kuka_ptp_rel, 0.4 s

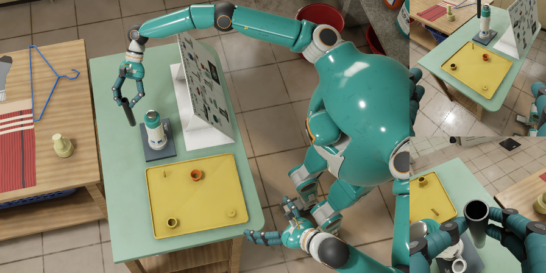R joints 106 63 -145 40 -156 -61 -1, 667 -428 254, 52 54 -66, 72 -69 0, 19, tips 0 -19 145, 12 18 146, -12 16 146. L joints 52 64 -4 107 -72 82 -115, 465 190 384, 26 -77 -59, -95 -30 -4, 126, tips 0 75 145, 12 -74 147, -12 -74 147. Torso joints 479. Base. Camera 775 521 1660, -18 -44 -88, -90 44 -3

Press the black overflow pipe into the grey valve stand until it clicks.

R: PTP_REL {A1 4.96, A2 10.64, A3 -0.81, A4 21.58, A5 -3.11, A6 10.13, A7 -8.78}
R: GRIP(4.2)
R: SET_index({index_x 0.0, index_y -1.0, index_z -0.1})
L: PTP_REL {A1 0.09, A2 -0.04, A3 -0.07, A4 -0.11, A5 -0.03, A6 0.02, A7 -0.04}
